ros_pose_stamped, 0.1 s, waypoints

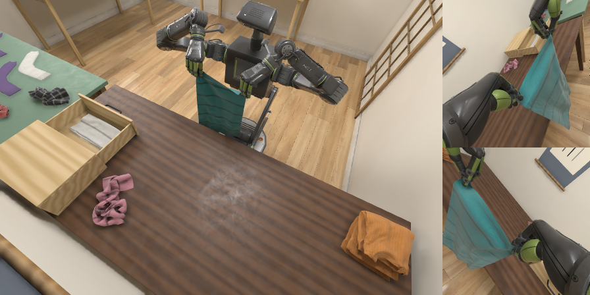R 401 -120 317, 12 6 -99, 90 41 14, 0, tips 11 43 123, 21 47 125, 3 50 127, -12 47 122, -27 49 109. L 400 111 317, 11 -8 -99, -77 62 -14, 0, tips 13 -57 121, 22 -51 126, 3 -46 125, -13 -47 122, -28 -49 109. Base. Camera 1057 329 886, -51 -24 -83, -49 87 5
right_pose: {position: {x: 0.4014, y: -0.1198, z: 0.3167}, orientation: {x: 0.538, y: 0.840, z: 0.057, w: 0.037}}
right_gripper: {position: 0.0000}
right_thumb: {thumb_x: 0.0107, thumb_y: 0.0431, thumb_z: 0.1234}
right_index: {index_x: 0.0213, index_y: 0.0475, index_z: 0.1247}
right_middle: {middle_x: 0.0029, middle_y: 0.0505, middle_z: 0.1269}
right_ring: {ring_x: -0.0123, ring_y: 0.0467, ring_z: 0.1215}
right_little: {little_x: -0.0271, little_y: 0.0489, little_z: 0.1089}
left_pose: {position: {x: 0.4003, y: 0.1108, z: 0.3167}, orientation: {x: -0.431, y: 0.900, z: -0.063, w: 0.033}}
left_gripper: {position: 0.0000}
left_thumb: {thumb_x: 0.0126, thumb_y: -0.0568, thumb_z: 0.1209}
left_index: {index_x: 0.0223, index_y: -0.0511, index_z: 0.1259}
left_middle: {middle_x: 0.0028, middle_y: -0.0457, middle_z: 0.1246}
left_ring: {ring_x: -0.0126, ring_y: -0.0469, ring_z: 0.1217}
left_little: {little_x: -0.0277, little_y: -0.0490, little_z: 0.1093}
base: {forward: 0.0000, left: 0.0000, turn_left: 0.000}

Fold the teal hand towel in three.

right_pose: {position: {x: 0.4425, y: -0.1197, z: 0.3035}, orientation: {x: 0.538, y: 0.840, z: 0.058, w: 0.038}}
right_thumb: {thumb_x: 0.0214, thumb_y: 0.0824, thumb_z: 0.0986}
right_index: {index_x: 0.0179, index_y: 0.0241, index_z: 0.1117}
right_middle: {middle_x: 0.0056, middle_y: 0.0344, middle_z: 0.1178}
right_ring: {ring_x: -0.0120, ring_y: 0.0468, ring_z: 0.1214}
right_little: {little_x: -0.0272, little_y: 0.0488, little_z: 0.1089}
left_pose: {position: {x: 0.4416, y: 0.1107, z: 0.3035}, orientation: {x: -0.431, y: 0.900, z: -0.062, w: 0.034}}
left_thumb: {thumb_x: 0.0211, thumb_y: -0.0882, thumb_z: 0.0994}
left_index: {index_x: 0.0185, index_y: -0.0252, index_z: 0.1125}
left_middle: {middle_x: 0.0057, middle_y: -0.0356, middle_z: 0.1184}
left_ring: {ring_x: -0.0126, ring_y: -0.0470, ring_z: 0.1217}
left_little: {little_x: -0.0277, little_y: -0.0497, little_z: 0.1093}
base: {forward: 0.0009, left: 0.0000, turn_left: 0.000}
